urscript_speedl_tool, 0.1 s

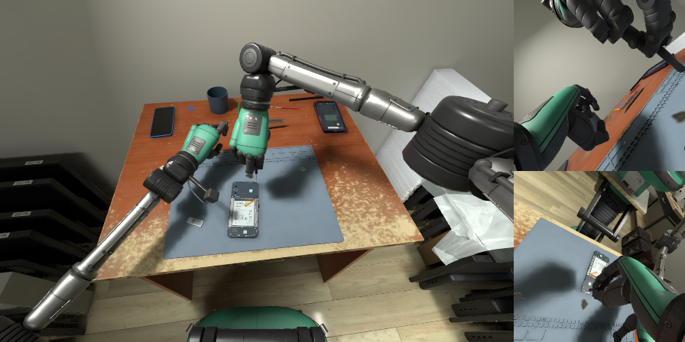R 2 400 326, -1 99 14, -17 13 -98, 0, tips 13 38 124, 21 51 124, 5 52 121, -9 33 67, -19 34 62. L -97 434 442, 26 63 73, -38 76 -52, 10, tips 17 -29 107, 18 -65 108, 6 -43 74, -10 -40 66, -21 -40 60. Base. Head 0 44. Camera 1258, 0 80 60, 100 0 0

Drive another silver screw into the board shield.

speedl(in_tool([0.004, 0.000, 0.005, 0.02, -0.01, 0.09]), a=5) # right
rq_move(254) # right
set_thumb([0.000, 0.000, 0.000]) # right
set_index([0.000, 0.000, 0.000]) # right
set_middle([0.000, 0.000, 0.000]) # right
set_ring([0.000, 0.000, 0.000]) # right
set_little([0.000, 0.000, 0.000]) # right
speedl(in_tool([-0.004, 0.001, 0.001, 0.00, 0.00, 0.00]), a=5) # left
rq_move(228) # left
set_thumb([0.000, 0.000, 0.000]) # left
set_index([0.000, 0.000, 0.000]) # left
set_middle([0.000, 0.000, 0.000]) # left
set_ring([0.000, 0.000, 0.000]) # left
set_little([0.000, 0.000, 0.000]) # left
set_base([0.000, 0.000, 0.00])
set_head([0.00, 0.00])
